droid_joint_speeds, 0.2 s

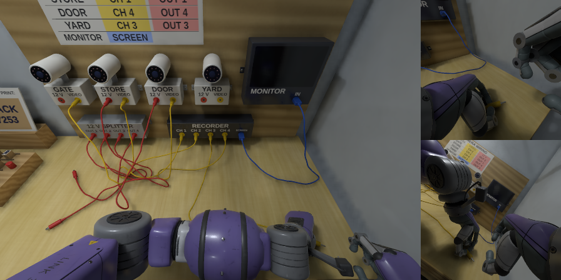R joints -41 21 28 142 68 -8 -35, 284 -299 82, 57 5 -82, 82 7 57, 12, tips 17 28 107, 17 67 108, 6 43 74, -10 40 66. L joints 72 -2 -92 95 10 -63 93, 340 -265 -4, -15 -43 -89, -94 33 0, 0, tips 18 -35 105, 19 -56 107, 6 -44 67, -10 -41 59. Torso joints 408. Base. Head 0 43. Camera 177 0 515, 74 0 -68, 0 -100 0

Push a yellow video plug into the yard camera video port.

[0.00, 0.00, 0.00, 0.00, 0.00, 0.00, 0.00, 0.87, 0.000, 0.000, 0.000, 0.000, 0.000, 0.000, 0.000, 0.000, 0.000, 0.000, 0.000, 0.000, 0.02, 0.00, 0.03, 0.07, 0.03, -0.07, -0.02, 1.00, 0.000, 0.000, 0.000, 0.000, 0.000, 0.000, 0.000, 0.000, -0.009, 0.000, -0.001, -0.007, 0.000, 0.000, 0.000, 0.00, 0.00, 0.00]
